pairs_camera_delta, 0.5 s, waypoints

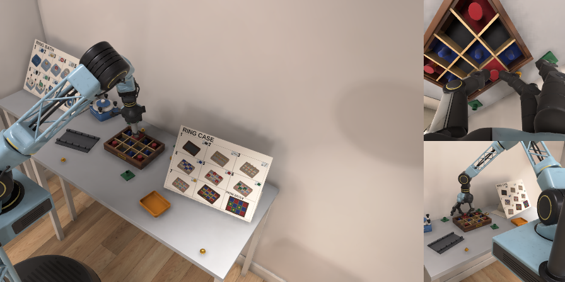R -384 -49 1697, -2 69 72, -24 -70 67, 16, tips 0 -21 176, 30 94 176, 0 19 178, -30 95 177. Camera 1987, 11 -75 -65

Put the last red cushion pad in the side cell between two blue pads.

position x=+5 y=+10 z=+11 rotation rx=-1.2 ry=-4.1 rz=+4.4 grip=-15 thumb thumb_x=+0 thumb_y=+9 thumb_z=-3 index index_x=+0 index_y=+0 index_z=+0 middle middle_x=+0 middle_y=-12 middle_z=-5 ring ring_x=+0 ring_y=+0 ring_z=+0
